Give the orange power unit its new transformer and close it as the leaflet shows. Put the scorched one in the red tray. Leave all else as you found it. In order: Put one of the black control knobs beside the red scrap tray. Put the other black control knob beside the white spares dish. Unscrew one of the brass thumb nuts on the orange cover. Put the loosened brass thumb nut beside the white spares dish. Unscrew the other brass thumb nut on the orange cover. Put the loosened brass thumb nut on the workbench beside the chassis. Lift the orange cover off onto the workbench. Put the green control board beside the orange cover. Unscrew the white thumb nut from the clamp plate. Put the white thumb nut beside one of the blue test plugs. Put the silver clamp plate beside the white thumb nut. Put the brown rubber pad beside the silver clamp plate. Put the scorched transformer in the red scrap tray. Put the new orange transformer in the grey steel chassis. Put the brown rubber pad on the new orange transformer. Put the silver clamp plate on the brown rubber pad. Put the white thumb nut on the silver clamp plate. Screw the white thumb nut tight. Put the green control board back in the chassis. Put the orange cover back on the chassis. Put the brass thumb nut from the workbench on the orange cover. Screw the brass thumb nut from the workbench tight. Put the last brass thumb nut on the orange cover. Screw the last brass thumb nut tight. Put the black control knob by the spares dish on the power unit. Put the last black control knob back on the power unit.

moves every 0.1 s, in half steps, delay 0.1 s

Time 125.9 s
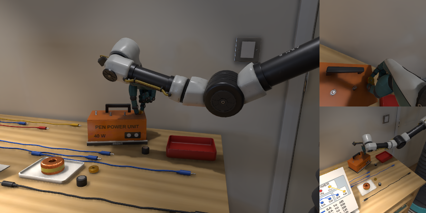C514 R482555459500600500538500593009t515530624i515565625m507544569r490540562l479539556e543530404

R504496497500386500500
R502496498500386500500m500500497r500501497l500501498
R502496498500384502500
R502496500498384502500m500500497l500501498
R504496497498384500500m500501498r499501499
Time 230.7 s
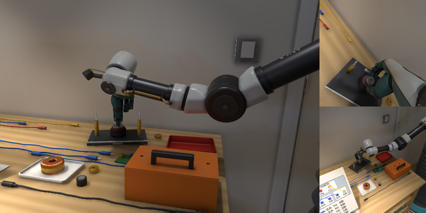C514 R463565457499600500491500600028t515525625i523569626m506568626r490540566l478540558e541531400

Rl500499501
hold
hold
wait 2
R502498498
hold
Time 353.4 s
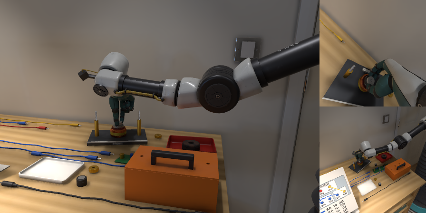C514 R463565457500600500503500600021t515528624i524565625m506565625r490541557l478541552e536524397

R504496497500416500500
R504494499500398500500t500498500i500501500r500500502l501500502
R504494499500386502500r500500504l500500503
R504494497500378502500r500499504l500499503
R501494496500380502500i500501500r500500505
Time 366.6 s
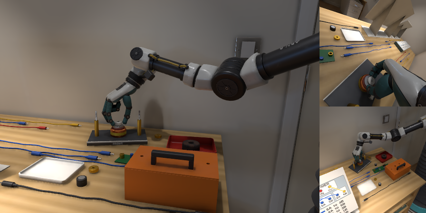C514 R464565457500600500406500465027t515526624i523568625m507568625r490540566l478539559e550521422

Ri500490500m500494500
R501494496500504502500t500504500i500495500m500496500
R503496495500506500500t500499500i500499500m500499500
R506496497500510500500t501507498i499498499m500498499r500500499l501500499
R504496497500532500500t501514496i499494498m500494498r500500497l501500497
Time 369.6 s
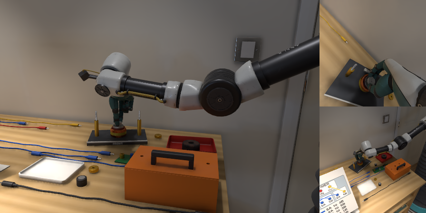C514 R463565457499600500503500600017t513531624i524561625m507565625r490543556l478541551e537526398

hold
hold
hold
R508496499500498500500t508517494i498493497m499490496
R508496499500492500500t502504499i499498499m500498499
R508496499500470500500t500498500i500502500m500501500
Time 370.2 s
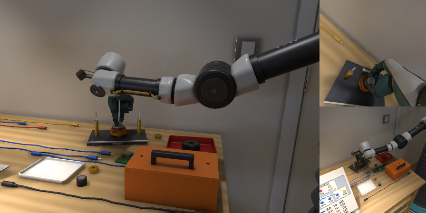C514 R462565457500600500510500599017t513531624i524561625m506565625r490543556l478541551e534522396

R508496499500448500500t500497500i500503500m500503500
R508496499498426500500t500497500i500504500m500504500
R506496499498408500500m500503500
R502494498500416500500m501500500
R499494496500450502500t500499500m500499500
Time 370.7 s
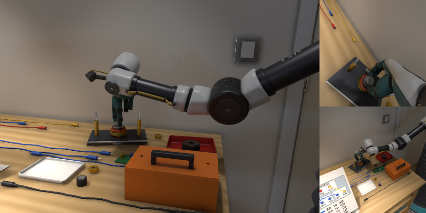C514 R464565457500600500466500594026t513527624i524566625m506569625r490543556l478541551e545534403

hold
hold
Ri500501500r500499502l500499501
Rt501499500r501496503l501498505
Rt502499500i499502500r500499505l501498505
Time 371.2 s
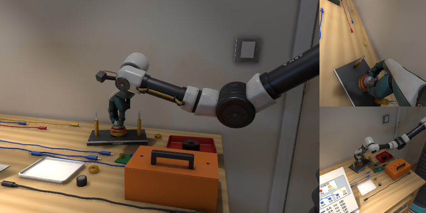C514 R463565457500600500446500584026t513526624i524567625m506568625r490543556l478541551e550536406

Rt502499501r500499503l500499503
R502496500r500501505l500500504
hold
Rr500501503
Rr500500502l501500501
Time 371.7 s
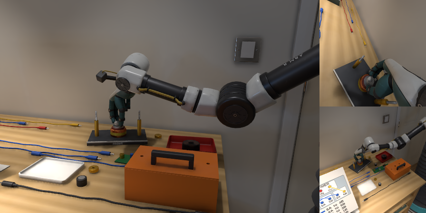C514 R463565457500600500446500584029t515525625i523568625m506568625r490541563l478539558e550536406

hold
Rt500506500i500495500m500495500r500499502l500500501
Ri500490500
R502496498500504500500t500506500i500493500m500495500
R502496498500506500500t500500499i500501500
R501498496500506500500t501512496i499496498m500495498r500500499l501500499
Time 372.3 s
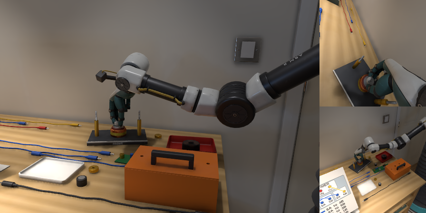C514 R463565457500600500448500585021t515528625i524563626m506564626r490540566l478539560e550536406

R501496496502506500500t503524492i498490497m499491496r500500497l501500497
R501496496500508500500i498489496m499490495
R502496498500518500500t503521493i499490497r500500497l501500497
R502496500500530500500r500500497
R502496498500540500500t504523492i498489497m500490496r500500497l500500498
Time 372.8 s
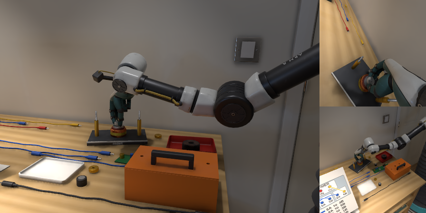C514 R463565457500600500456500590018t513530624i524563625m506563625r490540563l479539556e548535405

R502496498500544500500t505526490i497488496m500488495r500500497l500500498
R504496499500546500500t507529489i497487495m500486494r500500497l500500498
R504496499502546500500t509528489l500501498
R504496499502546500500t511528489r500501498l500501498
R506496499500542498500t513529489
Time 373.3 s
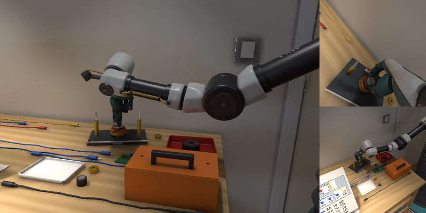C514 R463566457499600500491500600017t508531623i524561624m507564625r491540559l479540553e540529399

R506494499500528498500i498489496m498484493r499501498l500501499
R508494499500514500500t516529489r499501499l500501499
hold
Rt517529488r500502499l500501499
hold
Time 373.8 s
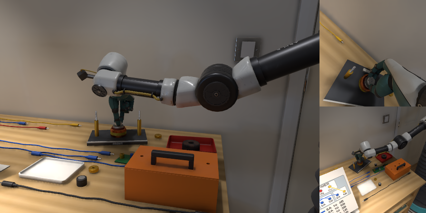C514 R463566457499600500507500600016t508531623i524561624m507564625r490542556l478542551e535523397

R504496499500500500500t509515496i498494498m499492497r500500499
R504496499500498500500t499500500i500499500m500500501r500499501l500499501
R504496499500482500500t499498500i500502500m500502500r500499501
R504496497500454500500t500496500i500504500m500504500
R504496497500430500500t501497500i500504500m500505500
R504494497500412500500i500503500m500503500
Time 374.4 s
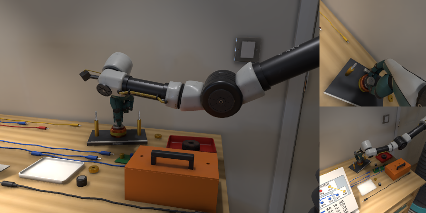C514 R463566457500600500488500599023t508527624i525564625m506567625r490542557l478541552e538527398

R504494497500418500500t502498500m500500499r500499502l501500502
R501494496500448502500t504498500i499502500m500499499r500499504l501499504
R501496496500480502500t505499500l500499503
Rt504500501m500500501l501498503
R502496498t503500501r500500502l501498503
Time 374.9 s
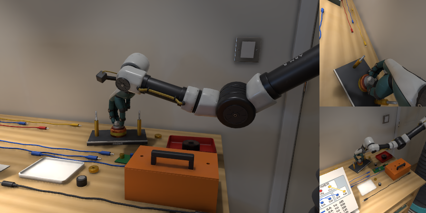C514 R463565457500600500446500584028t512525624i524567625m506568625r490541561l478540555e550536406

Rt502503500i500498500m500497500r500500505l501500504
R502496500500502500500t501506500i500491501m500495500
R502496500500504500500m500495500r500500503
R502496498500506500500t500502500i500495500m500495500
R501496496500506500500t501504499m500498499
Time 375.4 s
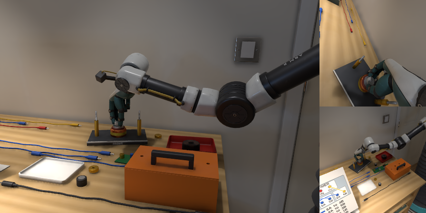C514 R463565457500600500447500585021t515528625i524562626m506564626r490540566l479539559e549536406

R501496496500506500500t502516495i498492497m499494497r500500498l500500498
R501496496500506500500t503527491i497486495m499489495r500500497
R502496498500516500500t504528489i497485494m499487494r500500497l500500497
R502494498500528500500t504520493i498488496m500490496r500500497
R502494498500538500500t504522493r500500497l501501498
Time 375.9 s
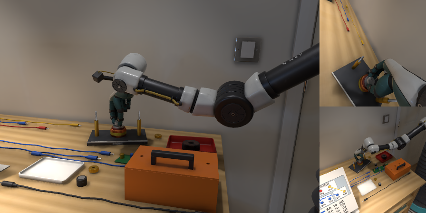C514 R463566457500600500455500589017t513530624i524561626m506563625r490540563l479540557e548535405

R504494497500544500500t506524491i498487495m500488495r500500497l501501498
R504494499500546500500t506527490i497486495m499486494r500500497l501501498
R504494499502546500500t508529489l500500498
R506494499502544500500m499485493r500501497l500500498
R508494499500544500500t512528489l500500498
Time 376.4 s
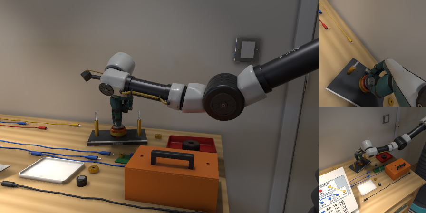C514 R462566457500600500489500599016t509531623i524559625m506564625r490540559l479540553e540529399

R508494499500532500500
R508494499500518498500t515528489m500484493r499501499l500501499
hold
Rt517528489i497488495r499501499l500501499
hold
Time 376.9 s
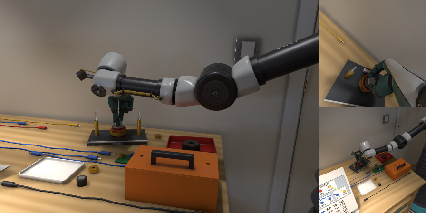C514 R462566457500600500507500600015t507531623i525558625m507565625r490542556l478542551e535523397

Rt512517495i498493497m499489496
Rt502503500i499499500m500498500
Rt500498500i500502500m500502500r500500501l500500501
Rt500496500i500504500m500503500
Rt502494500i500508500m500507500r500499502
Rt505494501i500509500m499504500r500500503l501498503
Rt506497501i498507500m499500500r500499504l501497505
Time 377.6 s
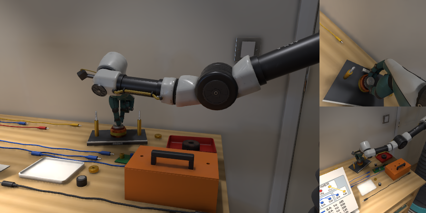C514 R463565457500600500508500600025t507527624i525564625m507569626r490542557l478542552e535523397

Rt505500500i498502500l501498505
Rt503501500r501498504l500500503
Ri500499500l500500502
Rt501500500r500499503l500500502
Rt501500500
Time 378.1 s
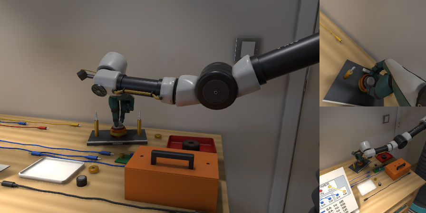C514 R463565457500600500508500600030t514524624i524569625m506569626r491539564l478539558e534522397

hold
Rr500501501
Rr500501501
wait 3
R504494497
hold
hold
R504496497
hold
Rt500496500i500503500m500504499
R504486497t500485500i500515500m500516499
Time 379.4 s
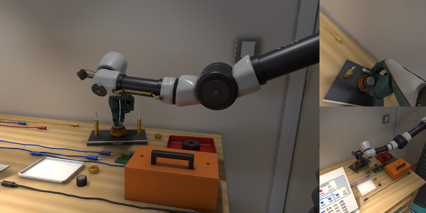C514 R463565457500600500508500600030t515524624i524569625m506569626r490540566l478539559e534522397

R503474495t500479500i500521500m500521500
R505460493500496500500
R507452491500492500500
R515460478500480500500
R523474460500468500500
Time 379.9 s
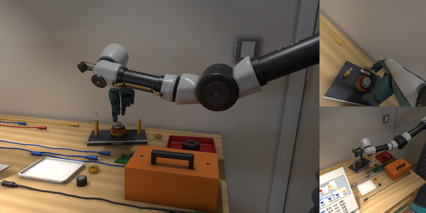C514 R464558456500600500504500600073t515503624i524591625m506591626r490540566l478539559e535523397

R531488449500460500500
R538490438500452500500
R542494427500444500500
R547496419500436500500
R554496408500428500500
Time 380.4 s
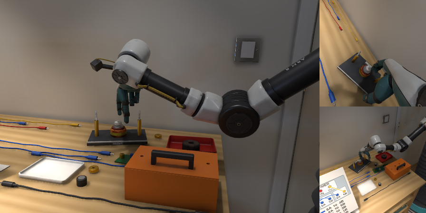C514 R472556442500600501466499594074t515502624i524591625m506591626r490540566l478539559e549540399

R560496397498420500500
R563500388498414498500
R563504390498412498500
R553522404498418500500
R542538425498430500500
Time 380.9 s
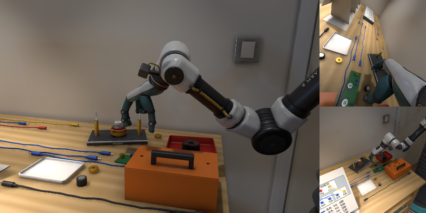C514 R486557417500600501414499551074t515502624i524591625m506591626r490540566l478539559e572553403

R526542454498448500500
R511532476498468500500
R501518492498484500500
hold
hold
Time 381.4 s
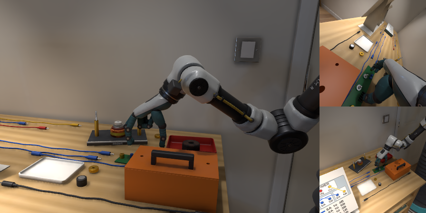C514 R491565409500600500402500520074t515502624i524591625m506591626r490540566l478539559e585555409

hold
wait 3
R498498498
hold
hold
hold
